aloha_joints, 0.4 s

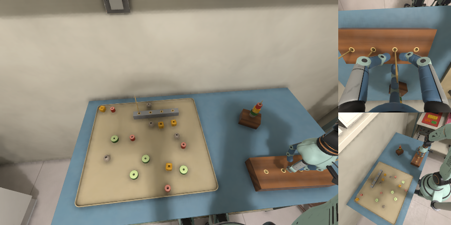R joints 53 7 132 13 36 -120, 190 -272 915, 0 0 -100, 55 84 0, 24, tips 0 -20 146, 17 10 146, -17 10 146. Torso joints 228. Base. Camera 50 201 1469, 61 -7 -79, -11 -99 0
[0.924, 0.125, 2.297, 0.231, 0.630, -2.095, 0.17, 0.000, -0.020, 0.146, 0.017, 0.010, 0.146, -0.017, 0.010, 0.146, 0.228, 0.000, 0.000, 0.000]

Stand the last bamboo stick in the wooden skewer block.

[0.940, -0.019, 2.219, 0.182, 0.851, -2.045, 0.17, 0.000, -0.019, 0.146, 0.018, 0.010, 0.147, -0.017, 0.010, 0.147, 0.228, 0.000, 0.000, 0.000]
